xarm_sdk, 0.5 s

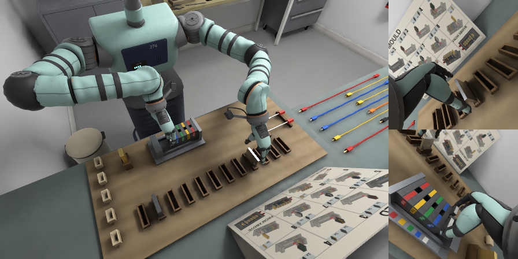R 485 -56 92, -10 -1 -100, 100 0 -10, 35, tips 11 7 104, 12 72 105, 5 37 53. L 674 175 88, 0 -1 -100, -100 0 0, 52, tips 12 6 105, 12 -82 106, 5 -36 62. Camera 865 -145 646, -53 26 -81, 45 89 -1
right.set_servo_cartesian([485.2, -55.7, 92.3, -174.4, 0.5, 89.8])
right.set_gripper_position(372)
right.move_thumb(11.3, 6.6, 104.1)
right.move_index(12.2, 71.6, 105.1)
right.move_middle(5.4, 37.4, 52.5)
left.set_servo_cartesian([674.0, 175.1, 87.7, 179.9, -0.4, -89.8])
left.set_gripper_position(552)
left.move_thumb(12.5, 5.7, 104.6)
left.move_index(12.2, -82.2, 105.9)
left.move_middle(5.4, -36.2, 62.1)

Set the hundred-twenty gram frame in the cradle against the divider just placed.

right.set_servo_cartesian([478.7, -55.4, 80.0, -180.2, 0.3, 90.2])
right.set_gripper_position(211)
right.move_thumb(15.7, 24.6, 103.1)
right.move_index(13.8, 54.5, 103.3)
right.move_middle(5.4, 37.5, 52.5)
left.set_servo_cartesian([674.1, 175.4, 87.5, 179.9, -0.4, -89.8])
left.set_gripper_position(553)
left.move_index(12.2, -83.8, 105.9)
left.move_middle(5.4, -36.2, 62.2)
